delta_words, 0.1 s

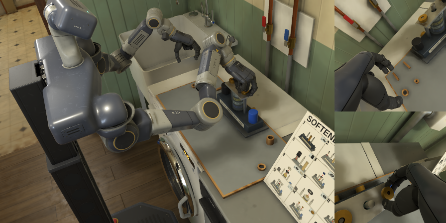R 190 815 1044, 0 100 0, 86 0 -51, 22, tips 13 29 124, 23 66 125, 6 65 125, -10 41 57, -22 41 52. L -23 774 1279, 0 100 0, -99 0 -12, 60, tips 15 -9 124, 24 -84 125, 7 -85 126, -10 -40 66, -21 -40 59. Base. Camera 1839, -9 64 76, 99 15 0

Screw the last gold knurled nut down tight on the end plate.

R right 0 tipaway 0 close 15t504511498i499496499m500497499r500500500l500501498 L right 0 open 1t500500500i500500500m500501500r500500500l499500500
